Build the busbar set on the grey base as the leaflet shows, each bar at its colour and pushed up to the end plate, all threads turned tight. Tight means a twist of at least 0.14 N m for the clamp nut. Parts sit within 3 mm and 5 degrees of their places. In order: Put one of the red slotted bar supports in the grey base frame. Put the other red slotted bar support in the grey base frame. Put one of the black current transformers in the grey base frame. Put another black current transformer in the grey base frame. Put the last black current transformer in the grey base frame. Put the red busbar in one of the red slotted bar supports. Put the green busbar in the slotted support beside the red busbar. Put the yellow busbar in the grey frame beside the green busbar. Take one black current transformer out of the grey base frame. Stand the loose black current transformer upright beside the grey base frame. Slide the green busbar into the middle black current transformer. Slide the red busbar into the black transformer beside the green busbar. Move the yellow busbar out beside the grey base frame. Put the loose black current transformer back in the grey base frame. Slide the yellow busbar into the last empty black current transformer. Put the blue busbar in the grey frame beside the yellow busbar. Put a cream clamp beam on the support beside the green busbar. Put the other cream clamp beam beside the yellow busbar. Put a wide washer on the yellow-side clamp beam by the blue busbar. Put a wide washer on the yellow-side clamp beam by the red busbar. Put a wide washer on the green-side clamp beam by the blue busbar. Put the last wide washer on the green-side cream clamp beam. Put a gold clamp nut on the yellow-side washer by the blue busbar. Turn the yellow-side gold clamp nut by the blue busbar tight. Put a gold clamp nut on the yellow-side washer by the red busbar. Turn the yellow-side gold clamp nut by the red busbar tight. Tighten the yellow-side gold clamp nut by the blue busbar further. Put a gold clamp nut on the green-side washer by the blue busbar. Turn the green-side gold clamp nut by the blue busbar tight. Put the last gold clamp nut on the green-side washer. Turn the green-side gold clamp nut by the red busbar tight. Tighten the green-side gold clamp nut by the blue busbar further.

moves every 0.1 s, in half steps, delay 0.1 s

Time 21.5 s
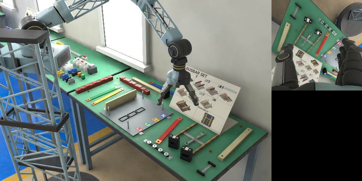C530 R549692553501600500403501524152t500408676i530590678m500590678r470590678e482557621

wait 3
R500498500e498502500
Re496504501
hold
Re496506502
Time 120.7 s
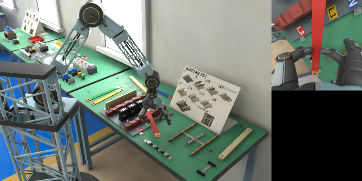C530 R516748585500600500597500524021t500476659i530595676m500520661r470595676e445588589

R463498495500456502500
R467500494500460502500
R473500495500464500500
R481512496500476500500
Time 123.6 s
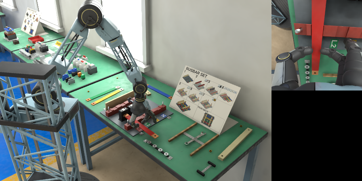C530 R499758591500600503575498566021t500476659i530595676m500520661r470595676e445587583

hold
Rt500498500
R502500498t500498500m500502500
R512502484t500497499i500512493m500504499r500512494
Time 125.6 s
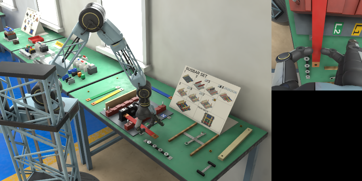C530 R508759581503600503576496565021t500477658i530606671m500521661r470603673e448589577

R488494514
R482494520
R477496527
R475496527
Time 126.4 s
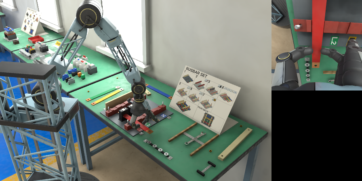C530 R500757590503600503576496565021t500477659i530606672m500521661r470602674e443586583

hold
hold
R500500500
Rt500512493i500501499m500480489r500505497
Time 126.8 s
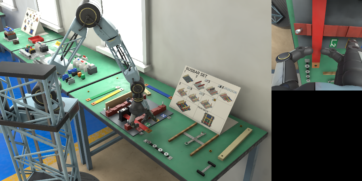C530 R499757591503600503576496565021t500477659i530606672m500521661r470602674e443586583

Rt500504498i500501500m500493497r500502499
Rt500499500m500500501r500500501
Ri500502499m500501500
Rt500499500
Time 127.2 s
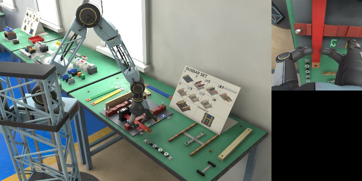C530 R499757591503600503576496565022t500476659i530606672m500521661r470603674e443586583

Rt500498500i500499501m500502500
Rt500497500i500508494m500503500r500511493
Ri500509494m500503499r500510493
Ri500514489r500514490
Rm500500499r500509494
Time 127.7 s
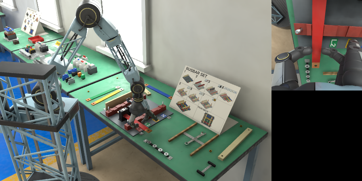C530 R499757591503600503576496565027t500474658i530612667m500524660r470609670e443586583

hold
Ri500506495r500510492
hold
hold
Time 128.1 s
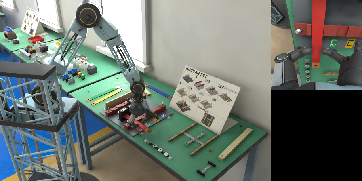C530 R499757591503600503576496565028t500473658i530623658m500525660r470620661e443586583

R498478502500498500500t500498499m500503500r500503497
R493458511500496500500
R483452537500490500500t500498500m500502500r500501499
R470462562500484500500
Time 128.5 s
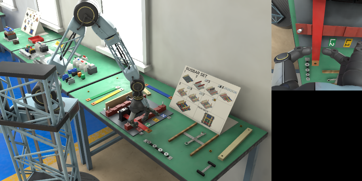C530 R499753592503600504575496566031t500472658i530625657m500526660r470624657e439584583

R462470582498478500500
R455474589498472500500e463482529
R454480593498470502500
R454486593500468502500
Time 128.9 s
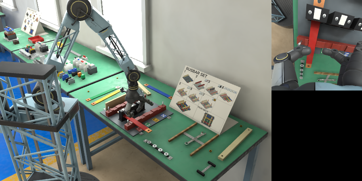C530 R491746608502600503563496577032t500471658i530625657m500527660r470625657e430579590

R452492595500466502500
R452496593500466500500
R452500593500466500500
R450502593500464502500
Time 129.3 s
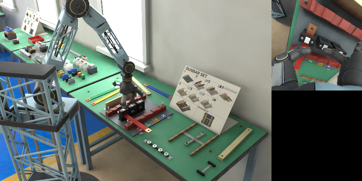C530 R479744631501600502540497592032t500471658i530625657m500527660r470625657e425577599

R447504592500464502500
R447506592500466500500
R447508592500466500500
R445510590500466500500
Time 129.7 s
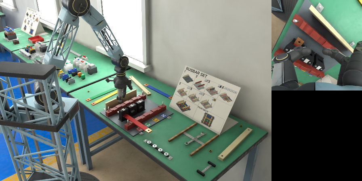C530 R468745651500600501514499599032t500471658i530625657m500527660r470625657e424578608

R445512588500466500500
R445512588500466502500
R445512588500466502500
R443514588502466500500
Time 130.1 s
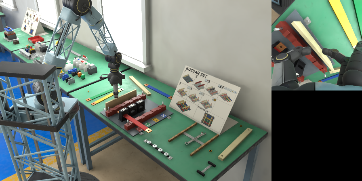C530 R457747670500600501488499599032t500471658i530625657m500527660r470625657e424581619

R441514588502464500500
R441514588500464500500
R443518586500462500500
R442518584500462500500
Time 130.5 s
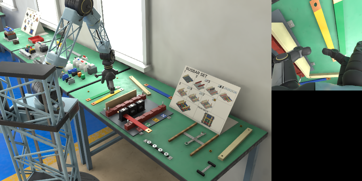C530 R446750687500600500466500594032t500471658i530625657m500527660r470625657e424584628

R444518578500464500500
R449520569502466500500
R464522551502474500500e507526537
R480524529502486500500e510522527
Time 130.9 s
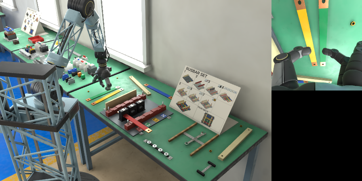C530 R433755706500600500439500579032t500471658i530625657m500527660r470625657e424592641

R491516511500494500500
hold
hold
hold
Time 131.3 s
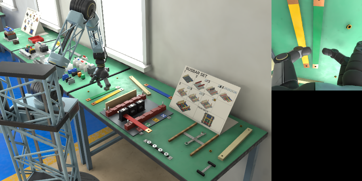C530 R431758708500600499436501576032t500471658i530625657m500527660r470625657e425593644

hold
hold
R500500500
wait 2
R500516500
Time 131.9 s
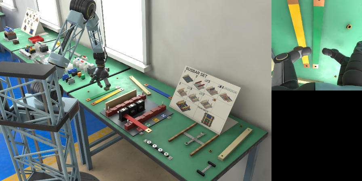C530 R431758708500600500436500577032t500471658i530625657m500527660r470625657e425593644

R502532500
R502540502
R502536502
R500528500
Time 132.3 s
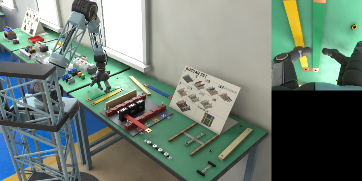C530 R432764708500600499436501577032t500471658i530625657m500527660r470625657e426596647

R500520500
R500514500
R500510500
hold
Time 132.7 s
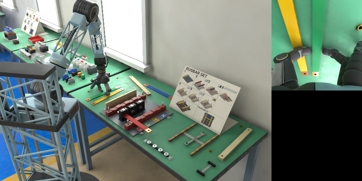C530 R432768708500600499436501577032t500471658i530625657m500527660r470625657e427599651

hold
R500500500t500504500m500497500
R500496500t500508500m500493500
Rt500511500m500490500
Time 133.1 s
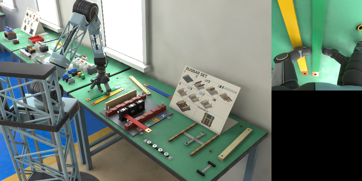C530 R432768708501600499436501577029t500473658i530625657m500525660r470625657e427599651

Rt500507500
Rt500501498i500499501m500494497r500498502
Rt500507494i500496504m500484490r500493506
Rt500512491i500492507m500477485r500493506
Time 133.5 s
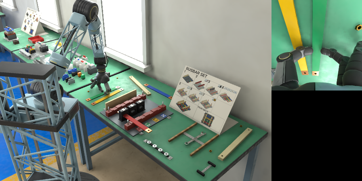C530 R432768709500600500436500577022t500476658i530623658m500521660r470623659e427599650

Rt500513492i500491507m500478487r500492506
Rt500516492i500492506m500476487r500492506
Ri500492506r500492506
Ri500492506m500476486r500492505
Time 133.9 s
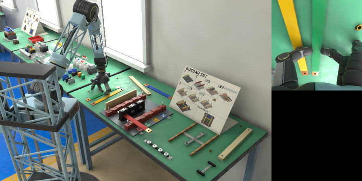C530 R432768709500600500436500577022t500476658i530616664m500521660r470616664e427599650

Rt500516491i500492505r500492505
Ri500493505r500492505
Ri500493505r500492505
R502500498i500492505r500492505
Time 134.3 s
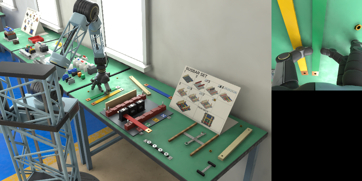C530 R432768709499600501436499577021t500476658i530613667m500521661r470612667e428599649

Ri500495503r500492505
R500498498
R500498498i500493504r500492505
R500496498i500492505r500492505
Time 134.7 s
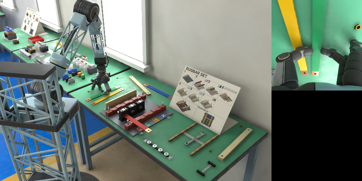C530 R432767709499600501436499577021t500476659i530610668m500521660r470609668e428599649

hold
R502496498i500492505r500492505
R500494500
R500492500i500494503r500492505
